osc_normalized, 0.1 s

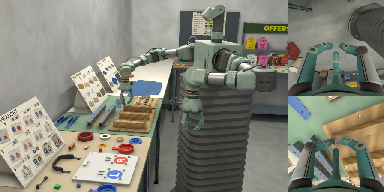R 500 -392 67, 0 0 -100, -35 94 0, 24, tips 0 -19 146, 18 10 147, -18 10 147. L 315 410 188, 0 0 -100, 0 -100 0, 21, tips 0 19 146, 16 -9 147, -16 -9 147. Base. Camera 769 1544 702, -20 -94 -29, -98 20 1

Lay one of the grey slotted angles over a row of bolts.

[0.059, 0.048, 0.064, -0.016, -0.030, 0.106, 0.31, 0.000, -0.056, 0.001, 0.042, 0.030, 0.001, -0.043, 0.024, 0.001, 0.000, 0.000, 0.000, 0.000, 0.000, 0.000, 0.70, 0.000, 0.000, 0.000, 0.000, 0.000, 0.000, 0.000, 0.000, 0.000, 0.000, 0.000, 0.000]
